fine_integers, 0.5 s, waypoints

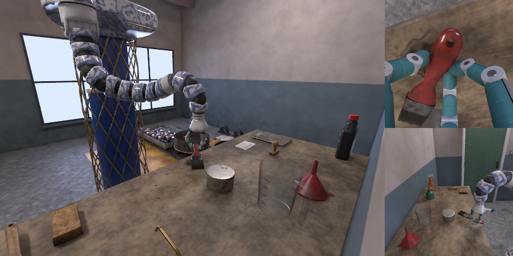R 710 99 65, 2 1 -100, 73 68 2, 16, tips 0 -33 146, 6 5 143, -5 5 144. Camera 1288 -484 419, -70 65 -29, 68 74 1
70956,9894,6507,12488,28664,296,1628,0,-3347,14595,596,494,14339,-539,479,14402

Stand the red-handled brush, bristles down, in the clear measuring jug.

73352,10319,12662,13645,27682,989,116,0,-1049,13699,-711,-1009,13143,1054,-1127,13005
